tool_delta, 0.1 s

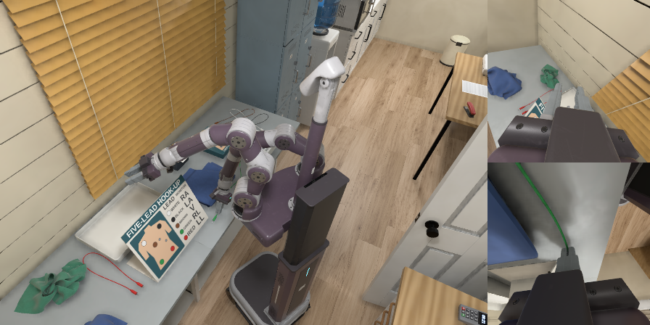R -79 1442 1077, -17 94 -31, 89 1 -46, 2. L -405 951 858, -87 45 -21, -29 -12 95, 28. Base. Camera 2253, 3 70 71, 100 -4 0

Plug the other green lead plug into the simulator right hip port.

R518525496500500500498 L500500500500500500500 B500500500
